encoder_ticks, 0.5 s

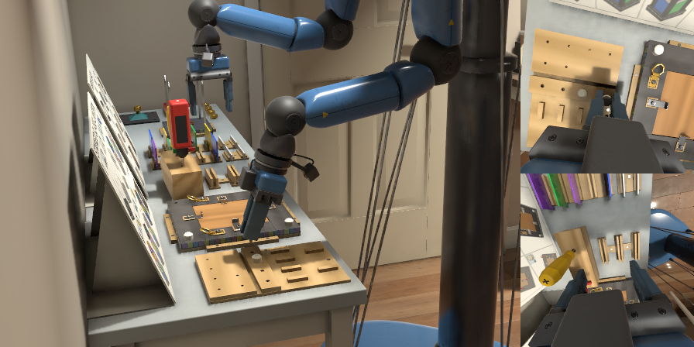R joints -8 8 100 0 -108 89, 479 -157 185, 0 0 -100, -99 -16 0, 76. L joints 15 -10 94 3 -64 -8, 435 298 56, 34 4 -94, 13 -99 0, 16. Torso joints 815. Base. Camera 525 1508 585, -9 -94 -33, -99 11 -5
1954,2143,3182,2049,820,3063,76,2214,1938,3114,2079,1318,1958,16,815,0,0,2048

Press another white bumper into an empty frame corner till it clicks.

1954,2143,3180,2049,820,3064,76,1927,1884,3186,1973,1290,2271,0,815,0,0,2048
